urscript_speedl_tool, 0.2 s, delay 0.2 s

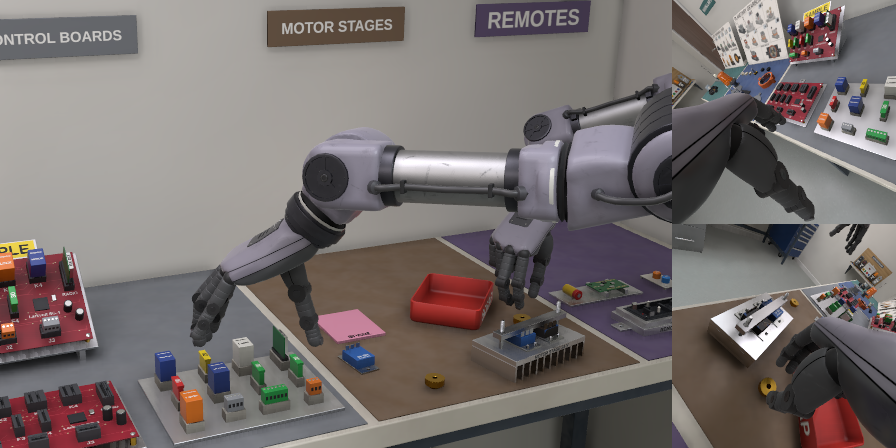R 298 569 1380, 0 100 1, -68 0 -74, 34, tips 15 23 125, 23 71 126, 5 71 125, -11 40 64, -27 38 58. L -73 447 969, 0 100 0, 99 0 -17, 96, tips 15 12 123, 26 -105 124, 5 -106 125, -16 -106 122, -40 -102 103. Base. Camera 1483, 1 32 95, 100 -2 0

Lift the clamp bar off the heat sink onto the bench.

speedl(in_tool([0.002, -0.002, -0.034, 0.00, 0.00, 0.00]), a=5) # right
rq_move(166) # right
set_thumb([0.000, 0.000, 0.000]) # right
set_index([0.000, 0.000, 0.000]) # right
set_middle([0.000, 0.000, 0.000]) # right
set_ring([0.000, 0.000, 0.000]) # right
set_little([0.000, 0.000, 0.000]) # right
speedl(in_tool([0.000, 0.000, 0.000, 0.00, 0.00, 0.00]), a=5) # left
rq_move(0) # left
set_thumb([0.000, 0.000, 0.000]) # left
set_index([0.000, 0.000, 0.000]) # left
set_middle([0.000, 0.000, 0.000]) # left
set_ring([0.000, 0.000, 0.000]) # left
set_little([0.000, 0.000, 0.000]) # left
set_base([0.000, 0.000, 0.00])
